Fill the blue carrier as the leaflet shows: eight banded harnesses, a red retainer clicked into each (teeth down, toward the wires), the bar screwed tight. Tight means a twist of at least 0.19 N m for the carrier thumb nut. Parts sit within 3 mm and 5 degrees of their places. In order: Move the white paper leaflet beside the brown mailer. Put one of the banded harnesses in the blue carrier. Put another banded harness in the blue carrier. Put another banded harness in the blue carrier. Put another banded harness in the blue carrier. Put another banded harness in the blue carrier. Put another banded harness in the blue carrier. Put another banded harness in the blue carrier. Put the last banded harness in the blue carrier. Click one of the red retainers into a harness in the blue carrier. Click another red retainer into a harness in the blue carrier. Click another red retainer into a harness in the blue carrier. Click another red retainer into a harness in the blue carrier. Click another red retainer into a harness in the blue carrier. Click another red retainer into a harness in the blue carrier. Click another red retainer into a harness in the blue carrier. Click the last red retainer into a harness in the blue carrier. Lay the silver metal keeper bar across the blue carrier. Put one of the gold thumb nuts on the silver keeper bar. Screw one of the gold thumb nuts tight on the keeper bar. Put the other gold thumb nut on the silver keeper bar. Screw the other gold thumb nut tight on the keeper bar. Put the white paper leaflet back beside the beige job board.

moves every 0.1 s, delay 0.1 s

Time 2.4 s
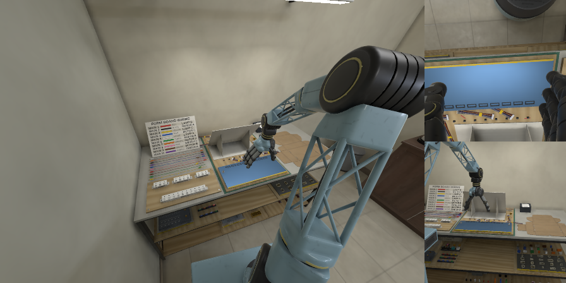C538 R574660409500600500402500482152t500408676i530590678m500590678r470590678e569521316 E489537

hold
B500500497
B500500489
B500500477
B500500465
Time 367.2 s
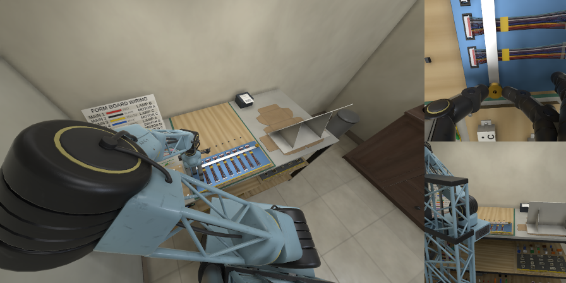C554 R470694343500600500523500403020t500477676i530596676m500520678r470595676e459542262 E507554

R500500499
hold
Rt500506498i500499500m500491497
R501500499499497500500t500502500i500499500m500498500
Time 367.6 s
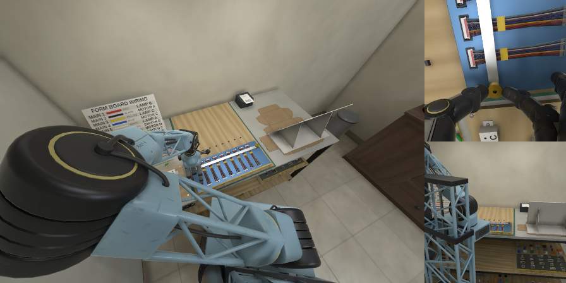C554 R470694343500600500521500402020t500477676i530596676m500520677r470595676e459542262 E507554

R501500499499493500500t500499500i500501500m500501500
R500500499500486501500i500501500
R500501499500477501500m500501500
R501500500500465500500t500499500m500501500
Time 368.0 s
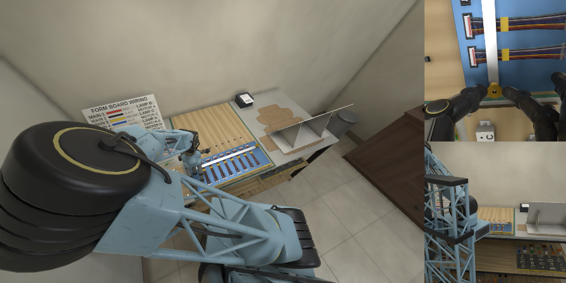C554 R470694343500600500529500404023t500475676i530596676m500521678r470595676e460541263 E507554

R501500500500456500500t500497500i500502499m500503500r500502499
R500499500500451500500t500497499
R500499500501449500500e519485516
R500499500501448500500t500499500i500511494m500501500r500511494
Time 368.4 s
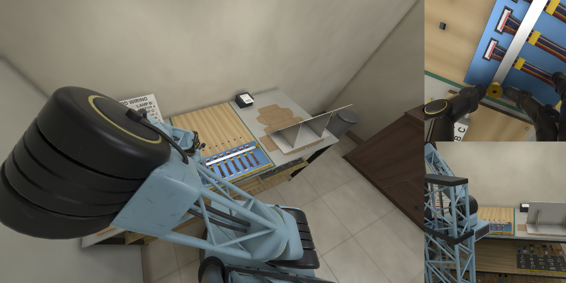C554 R470694342500600500576500435027t500473676i530597675m500523678r470596675e467535270 E507554

R500500499500447500500i500517490m500501500r500519489
R500499500500447501500i500516490m500501500r500517490
R500499501500447501500i500515489r500512492e521489519
R500499500500446500500i500511492r500509494
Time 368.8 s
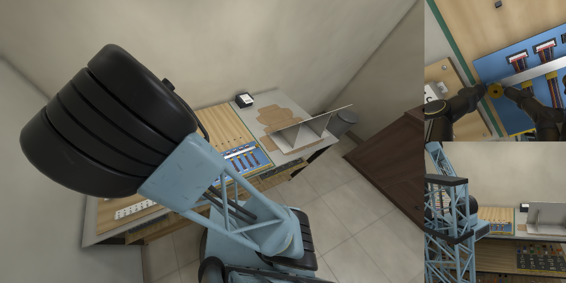C554 R470694342500600500600500503029t500472676i530612667m500525678r470612666e475529277 E507554

R500500500500445500500r500507495
R500500500500445500500i500503497r500506496
R501499500500445500500i500501499
R500499499500444500500i500502498
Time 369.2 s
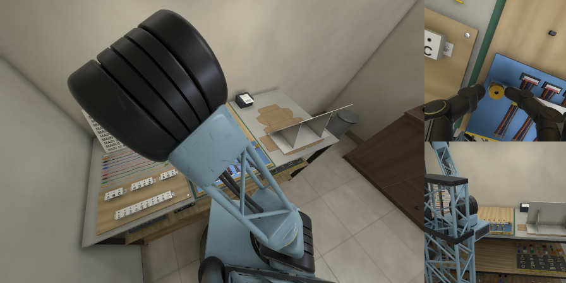C554 R470694343500600500570499572030t500472676i530623658m500525678r470623659e483525284 E507554

R500499500500444501500i500505496
R501499500500444501500r500501499
R501499500500444500500i500502498
R500500500500444500500r500502498e516497515
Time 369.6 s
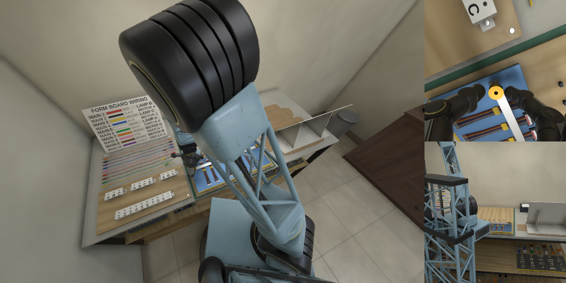C554 R470694342500600501498499600030t500472676i530624657m500525678r470623659e492523292 E507554

R500500501500445500500
R501500500500445500500
R501499500500444500500
R501500500500444500500r500503497
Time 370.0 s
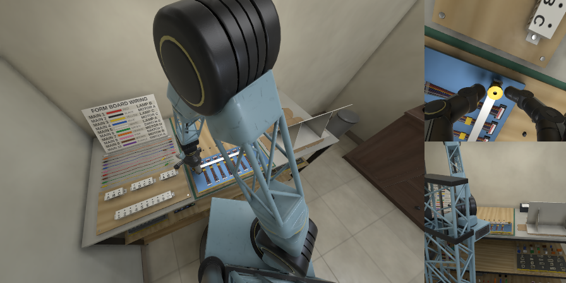C554 R470694342500600501428500569030t500472676i530625657m500525678r470623659e499521298 E507554

R500500500500444500500
R500500500500445500500
R500499500500445500500
R501500500500445500500
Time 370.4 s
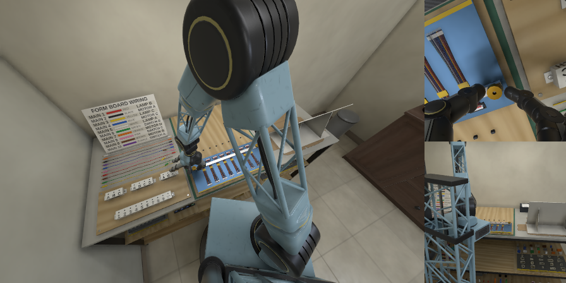C554 R470694342500600500400500497030t500472676i530625657m500525678r470622659e507521304 E507554

R501500500500444500500e516502516
R501500500500444500500
R500500500500444500500
R500500501500445500500
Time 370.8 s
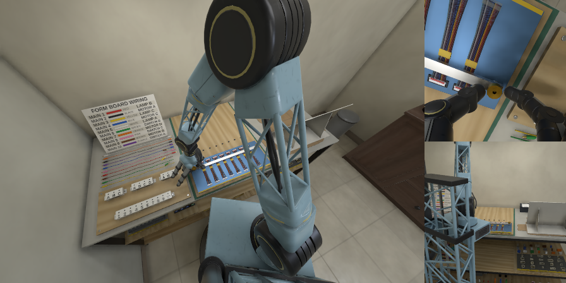C554 R470694342500600500432500427030t500472676i530625657m500525678r470622659e514522311 E507554

R500500501500445500500
R500499500500451500500e516504514
R500500500500462500500
R500500500500476500500
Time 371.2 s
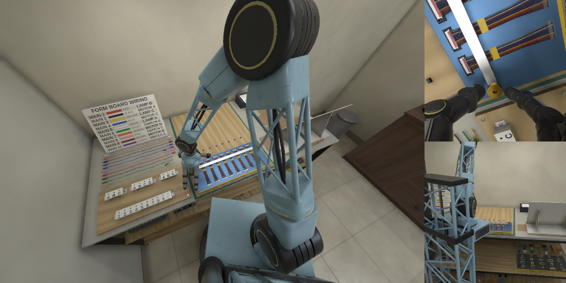C554 R470694342500600500501500400030t500472676i530625657m500525678r470622659e521523318 E507554

R500500500500489500500
R500500500500496500500
R500500499
hold
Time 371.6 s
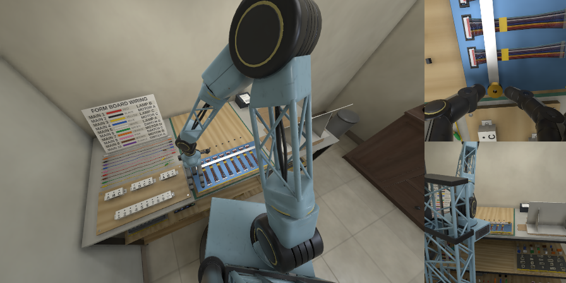C554 R470694343500600500524500403030t500472676i530625657m500525678r470622659e523524320 E507554

hold
R501499500500503500500t500502500m500499500r500502498
R501499501500506500500t500505500m500496500
R501499501500512500500t500505500
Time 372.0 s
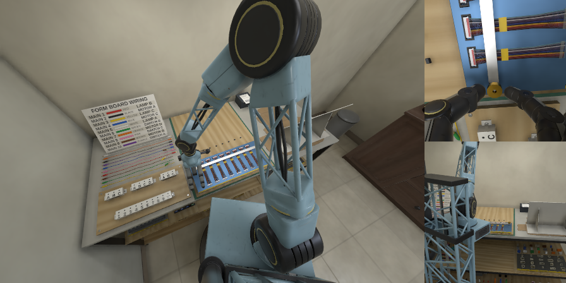C554 R470694342500600500523500403029t500472676i530625657m500525678r470622659e523524319 E507554

R500500500500520500500t500505500m500496500r500503497
R500500500500535500500t500502500m500499500
R500500500500549500500t500503499i500499501m500495499r500503498
R500500499500556501500t500507497i500494505m500489496r500499500
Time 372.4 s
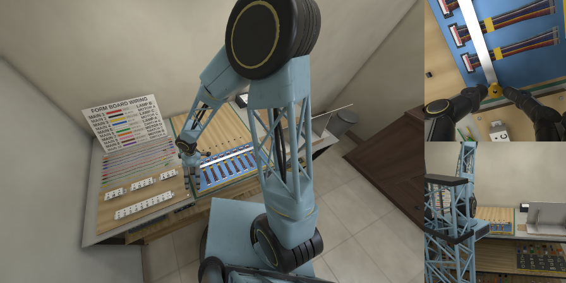C554 R470694343500600500494500400023t500476676i530625657m500522678r470621660e520523317 E507554

R500500500500557501500t500509496i500493506m500485494r500494505e481496481
R500499500499557500500t500509497i500492506m500487495r500492506
R500499500499557500500t500509497i500492506m500487495r500492506
R500499500500558500500i500492506r500492506
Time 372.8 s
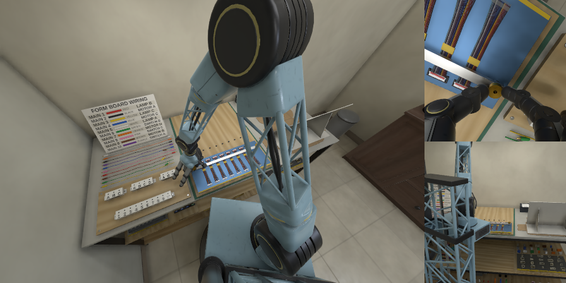C554 R470694343500600500425500434019t500478675i530618663m500520677r470617664e513521310 E507554

R500499499500558500500i500492505r500492505
R500499499500557499500i500492505r500492505
R500500500499557500500i500492505r500493504
R500500499500557500500i500492505r500493504e480501482
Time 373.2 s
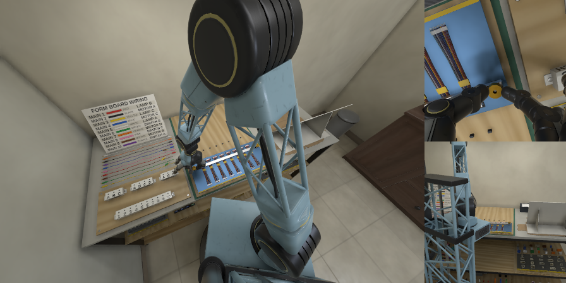C554 R470694343500600500400500510019t500478675i530608670m500520677r470606671e506521304 E507554

R500499500500557500500i500492504r500494503
R500499499500557499500
R500500500500557500500i500496502r500496502
R500500499500557500500i500496501r500496502
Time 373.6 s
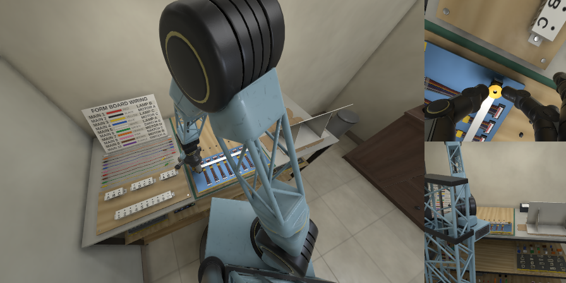C554 R470694343500600500438500579019t500478675i530598675m500520677r470599674e499521297 E507554

R500500499500557500500e479504481
R500500499500557500500
R500500499500557500500
R500500499500557500500
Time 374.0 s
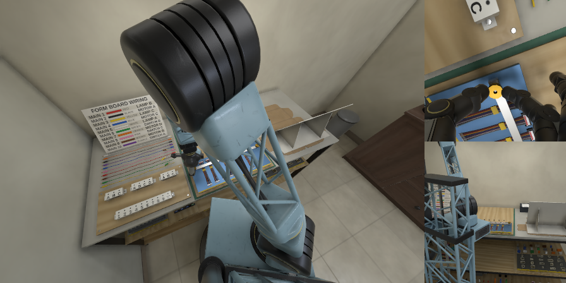C554 R470694343500600500514500599019t500478675i530594676m500520677r470596676e491523290 E507554

R500500499499557500500
R500500499499556500500e477510479
R500500500500555499500
R500500499500555499500
